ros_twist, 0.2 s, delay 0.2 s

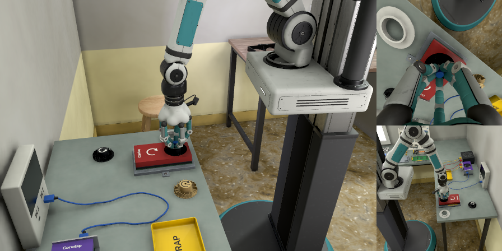R 425 78 70, 0 0 -100, 20 98 0, 16, tips 0 -15 146, 15 -5 147, 10 13 146, -9 13 147, -14 -5 147. Base. Camera 448 994 686, -6 -85 -52, -100 7 0

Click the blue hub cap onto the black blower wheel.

twist: {linear: {x: 0.000, y: 0.000, z: 0.029}, angular: {x: 0.00, y: 0.00, z: 0.00}}
gripper: {position: 0.043}
thumb: {thumb_x: 0.000, thumb_y: -0.036, thumb_z: 0.005}
index: {index_x: 0.036, index_y: -0.013, index_z: 0.001}
middle: {middle_x: 0.021, middle_y: 0.033, middle_z: 0.002}
ring: {ring_x: -0.024, ring_y: 0.031, ring_z: 0.002}
little: {little_x: -0.035, little_y: -0.011, little_z: 0.002}
cmd_vel: {linear: {x: 0.000, y: 0.000}, angular: {z: 0.00}}
